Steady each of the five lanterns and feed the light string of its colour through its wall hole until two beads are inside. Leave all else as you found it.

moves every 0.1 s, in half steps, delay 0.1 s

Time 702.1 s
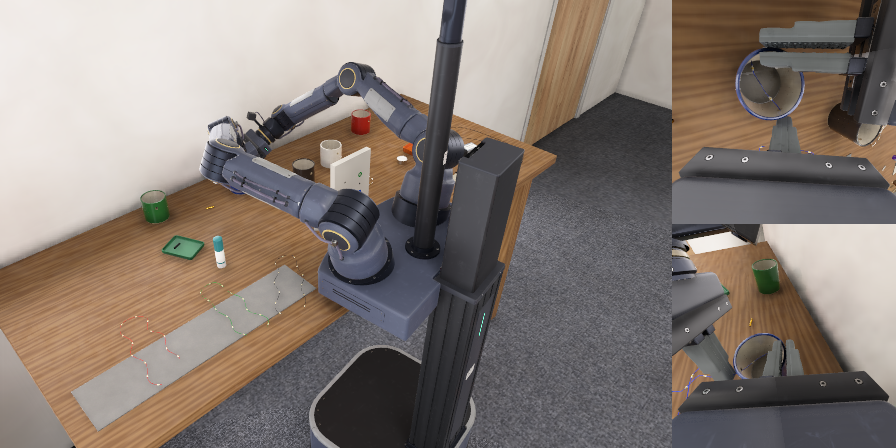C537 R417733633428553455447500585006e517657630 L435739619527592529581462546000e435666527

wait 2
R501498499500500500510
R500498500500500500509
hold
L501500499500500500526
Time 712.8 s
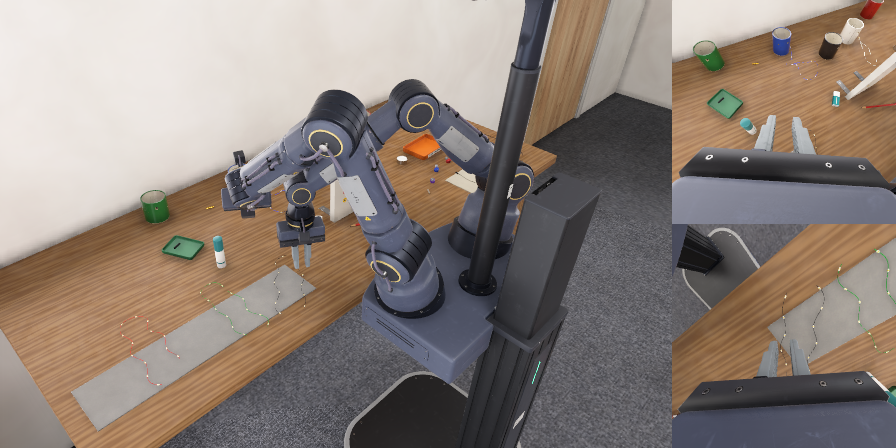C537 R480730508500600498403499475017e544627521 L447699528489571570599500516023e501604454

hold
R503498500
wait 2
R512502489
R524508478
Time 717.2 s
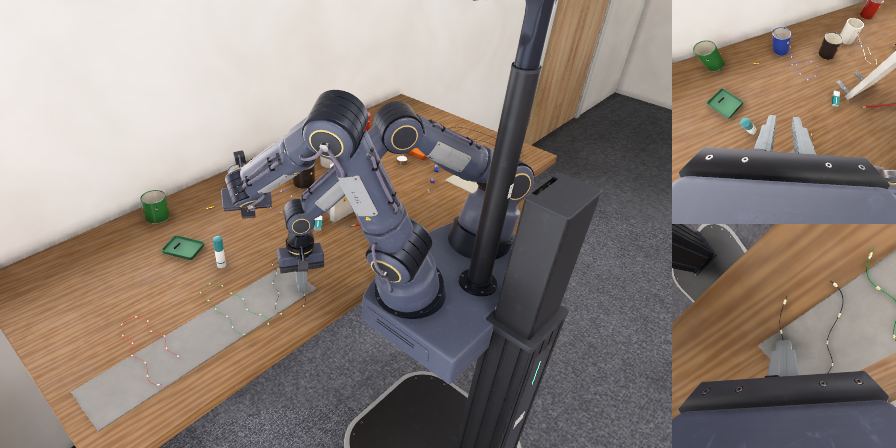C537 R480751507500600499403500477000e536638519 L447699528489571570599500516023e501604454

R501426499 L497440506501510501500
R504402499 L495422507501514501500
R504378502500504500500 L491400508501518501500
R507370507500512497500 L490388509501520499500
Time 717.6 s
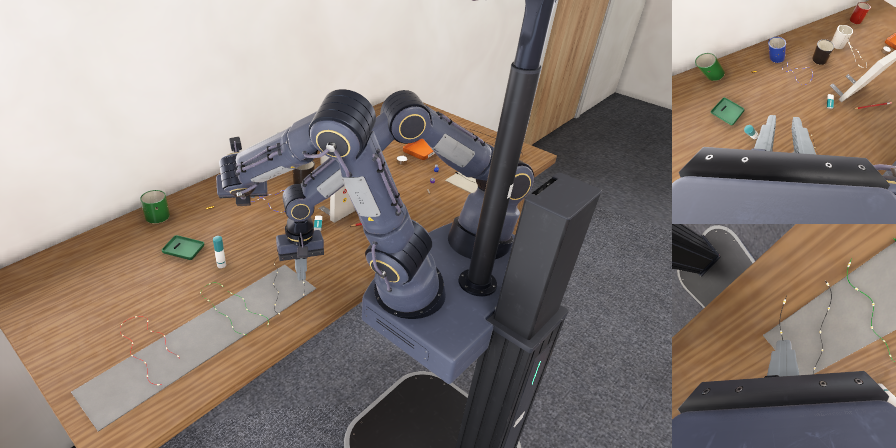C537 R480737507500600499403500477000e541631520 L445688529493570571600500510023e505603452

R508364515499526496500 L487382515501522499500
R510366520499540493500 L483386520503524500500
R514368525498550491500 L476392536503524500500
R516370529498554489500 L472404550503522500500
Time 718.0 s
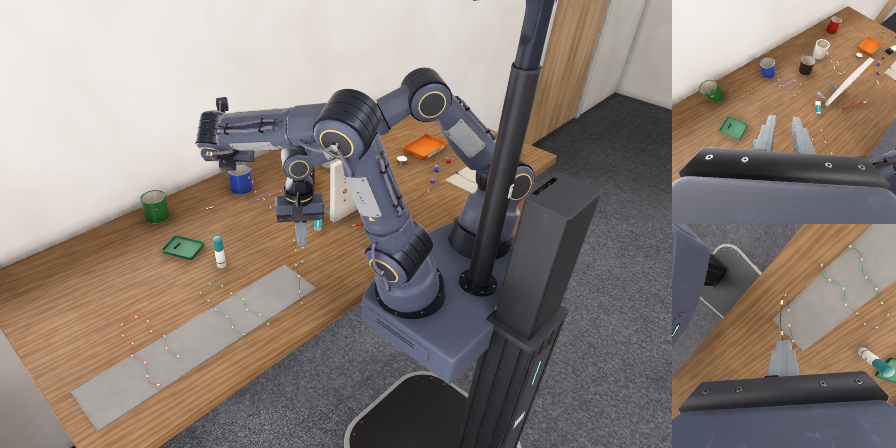C537 R481710510502600498400502494000e550619523 L442665532504569572600500494023e506603452

R517370533495558488500 L478428577503524500500
R519374539495558488500 L490456599503524500500
R523380549496558490500 L505484612503524500500
R527390562496558490500 L519506613503522500500
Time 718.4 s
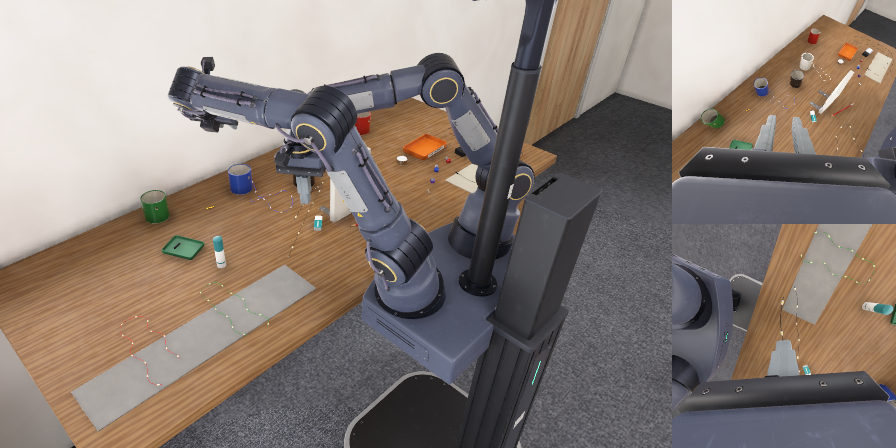C537 R484683517508599492406510534000e557613526 L437649546517569571597500477023e495606464

R533404578493560490500 L530526610504522499500
R539422594492558491500 L536540605504520499500
R542446608492558494500 L539552594503520500500
R544464614490556495500 L540562585503522500500
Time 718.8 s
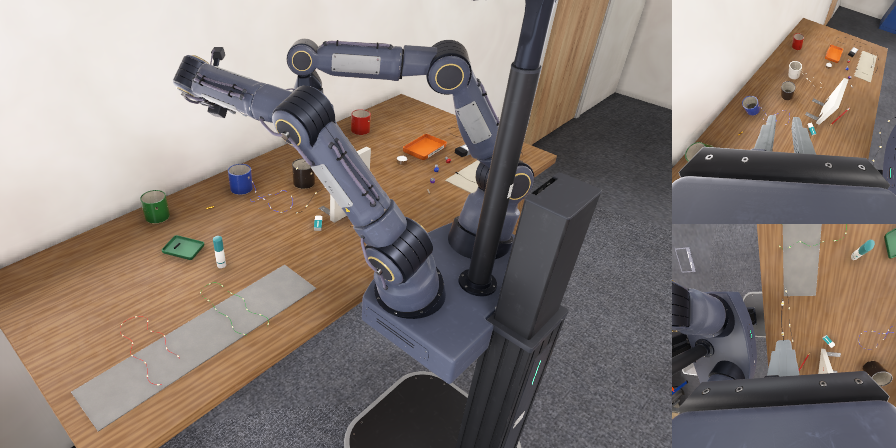C537 R490663533510598484430518569000e563609535 L442654569529567568592499462023e486613479

R545478618490556495500 L538578574503522500500
R544490620490556495500 L534590564503522500500
R544498622492556497500 L531598552501522499500
R545502624490556498500 L526602544501522499500
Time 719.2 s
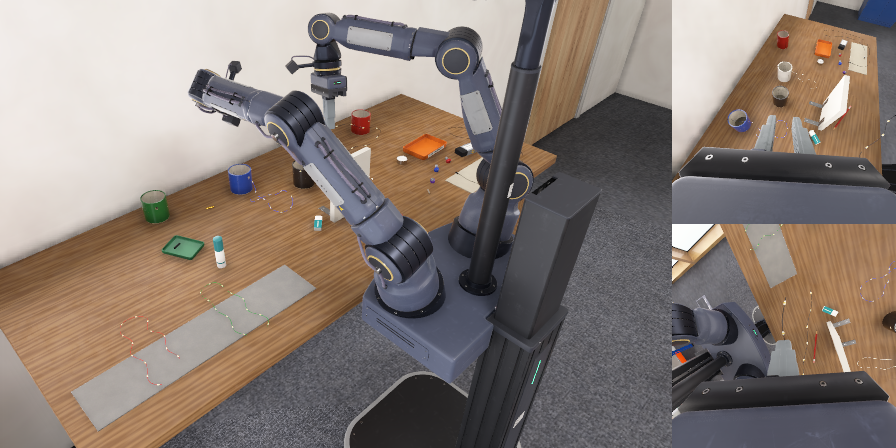C537 R498658557504596474464526590000e570606546 L449670585539566564585500447023e480622492

R544504622490556501500 L524604538501522499500
R542506618490554501500 L521602532503520500500
R540500612492552500500 L520596528501518499500
R535494601493546501500 L517582525501516499500
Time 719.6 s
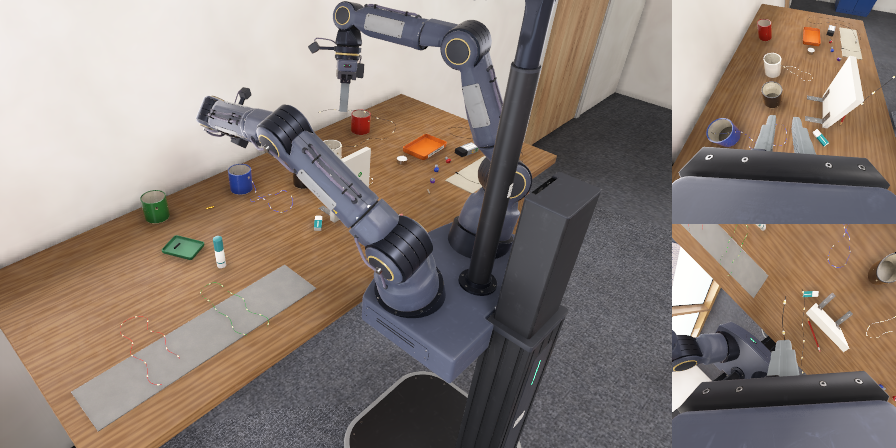C537 R507659583493594467502533594000e575605556 L454692594550565557576500435023e474634502

R525492575494534503500 L513558518501512499500
R518492546497520503500 L508536509501506501500
R510494520500510500500 L504518502
R504496504500504500500
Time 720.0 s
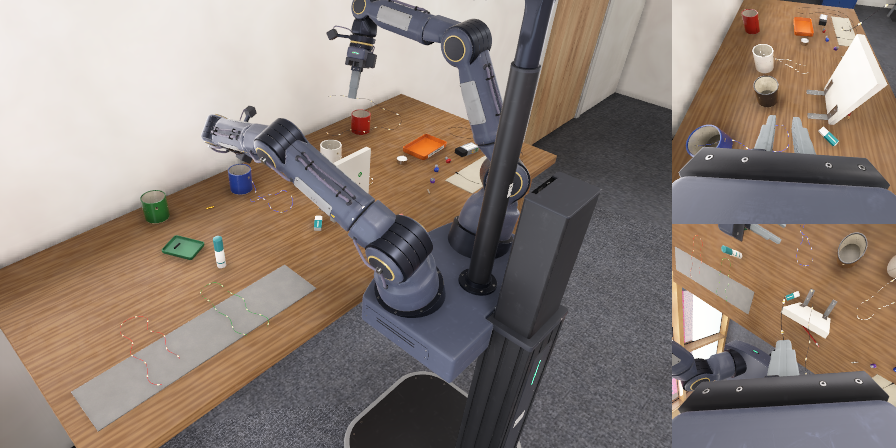C537 R512658600483592466525538589000e577607562 L456705598555564553570500428023e472645508

L501498499500500500500
hold
hold
L503498497
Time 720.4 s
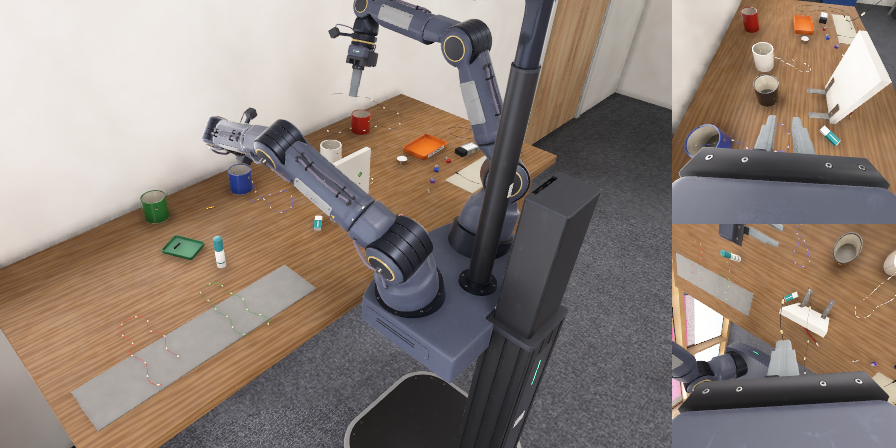C537 R513657600482592466527538589000e577607563 L456706599555565553569500428023e472645509

hold
hold
R502500496
hold
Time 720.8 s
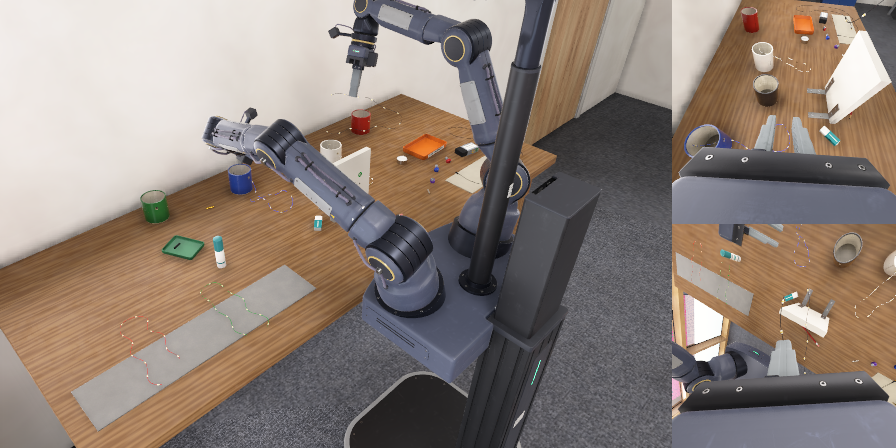C537 R513657600482592466527538589000e577607563 L456706598555565553569500428023e472645509

hold
hold
hold
hold
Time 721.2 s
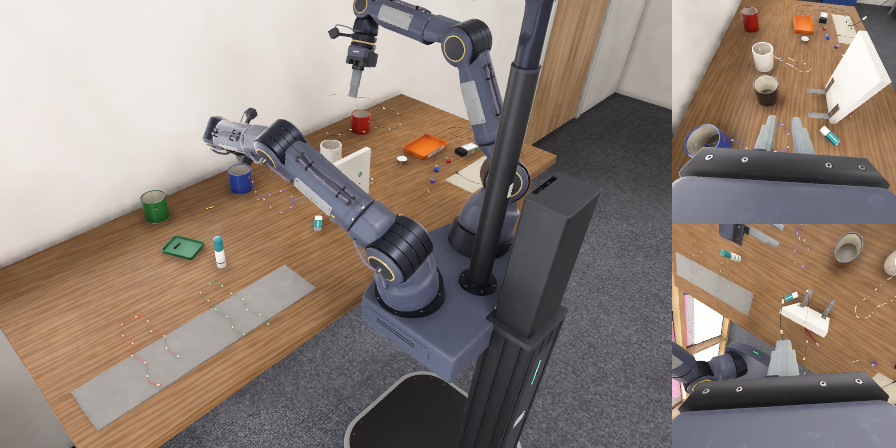C537 R513657600483592466527538589000e577607563 L456706598555565553569500428023e472645509

hold
hold
hold
hold
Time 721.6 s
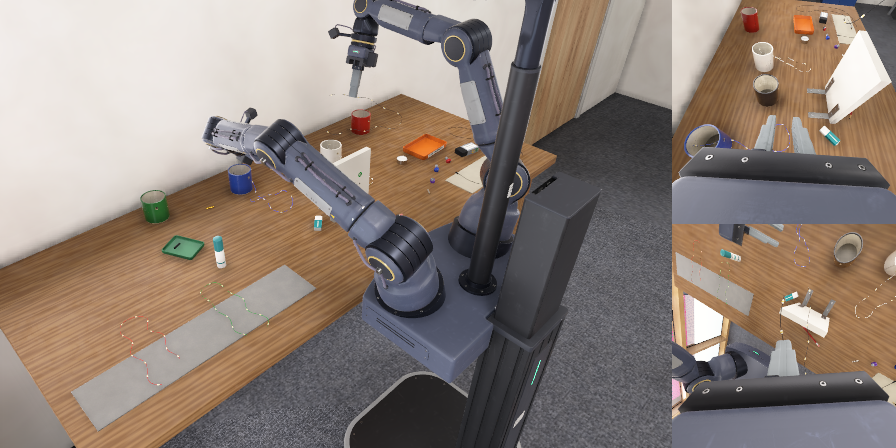C537 R512657600482592466527538589000e577607563 L456706598555565553569500428023e472645509

hold
hold
hold
B503496500
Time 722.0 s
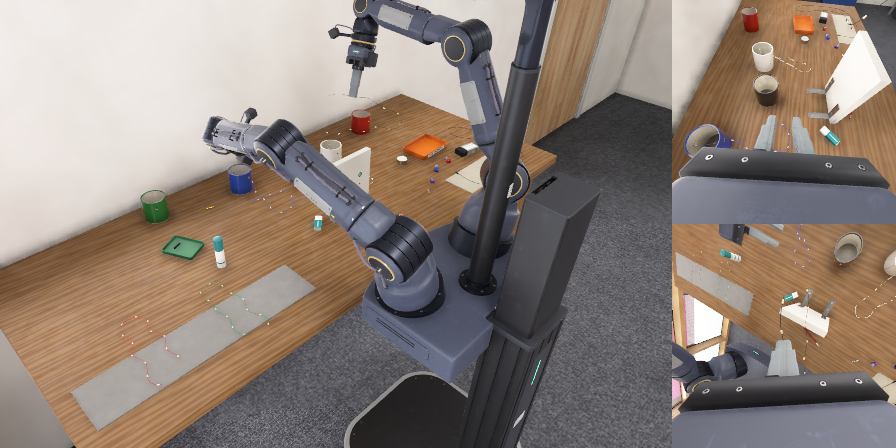C537 R512657600482592466527538589000e577607563 L456706598555565553569500428023e472645509

B511487500
B522475500
B531465501
B536459501
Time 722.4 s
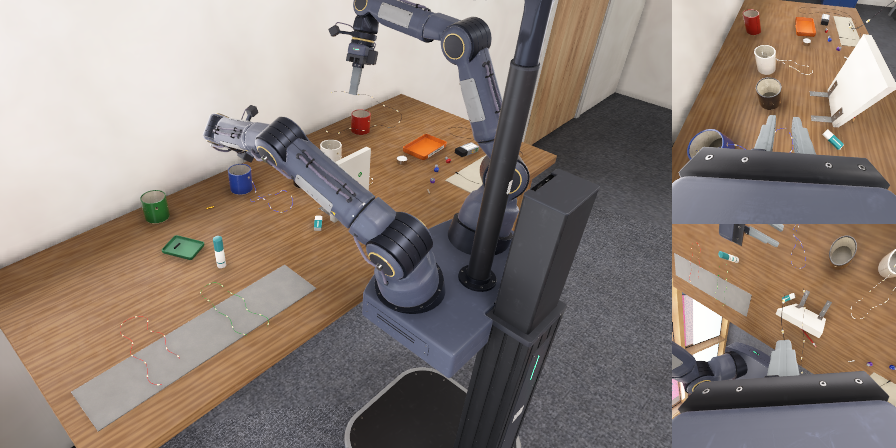C537 R513657606483593466527537589000e577607570 L457706604555564553570500428023e472645516

B536458501
B532463500
B524473500
B513485500
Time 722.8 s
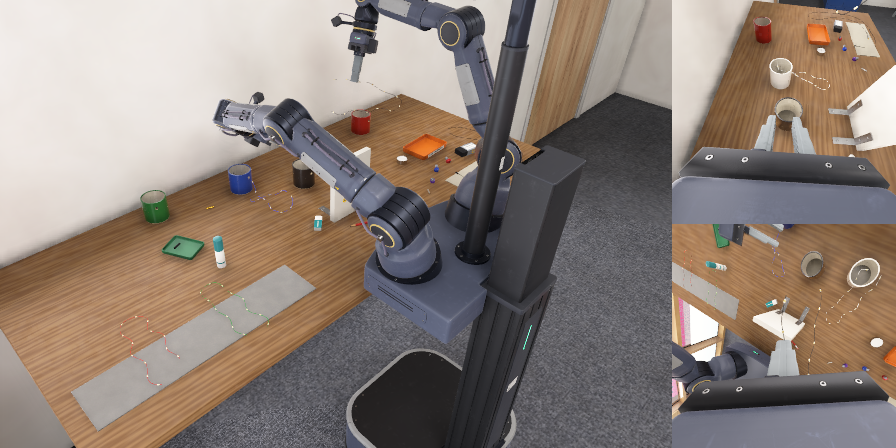C537 R515658629483592466527538589000e579607591 L458706627555565553570500428023e474645537

hold
hold
hold
hold
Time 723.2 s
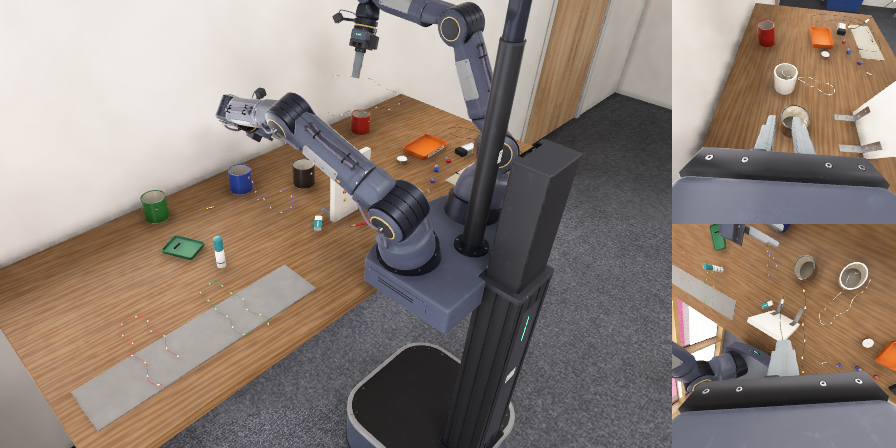C537 R515657633482592466527538589000e580606596 L459706631555565553570500428023e474644542

hold
hold
hold
hold
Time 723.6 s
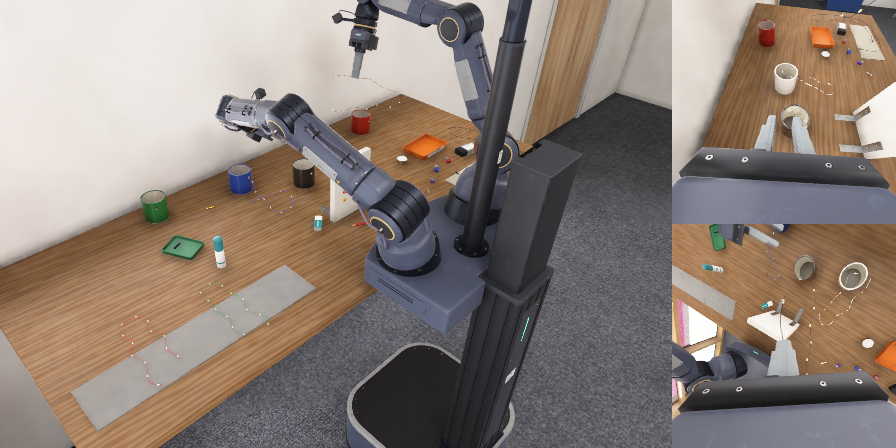C537 R515657634483592466527538589000e580607596 L459706632555565553570500428023e474645542

hold
hold
hold
hold
